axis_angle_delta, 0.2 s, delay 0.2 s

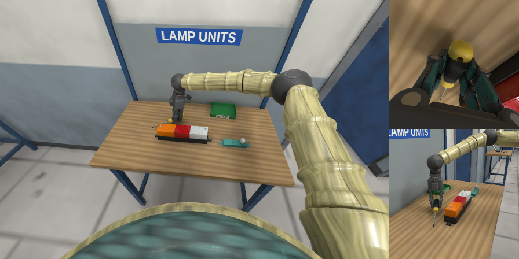R 787 184 48, -5 12 -99, -92 -39 0, 33. Camera 130 8 658, 68 7 -73, 10 -99 0

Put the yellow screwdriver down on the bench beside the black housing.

position: 0.2 -0.7 -2.4; rotation: -0.92 -0.38 0.00 7.9; gripper: 2.9
